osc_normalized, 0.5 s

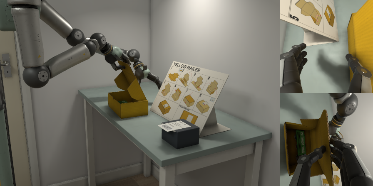R 537 20 254, 68 40 -61, 67 -1 74, 0, tips 0 -9 144, 23 9 147, 0 7 146, -23 3 146. L 699 46 94, 23 -56 -80, -96 2 -29, 109, tips 0 64 145, 23 -62 147, 0 -62 147, -23 -63 147. Base. Camera 54 -1443 526, 35 90 -27, 93 -36 0

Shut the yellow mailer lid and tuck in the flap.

[-0.041, 0.000, -0.025, 0.006, -0.207, -0.001, 1.00, 0.000, 0.000, 0.000, 0.000, -0.002, -0.007, 0.000, 0.000, 0.000, 0.000, -0.010, -0.011, 0.000, 0.000, 0.000, 0.000, 0.000, 0.000, -0.73, 0.000, 0.000, 0.000, 0.000, 0.000, 0.000, 0.000, 0.000, 0.000, 0.000, 0.000, 0.000, 0.000, 0.000, 0.000]
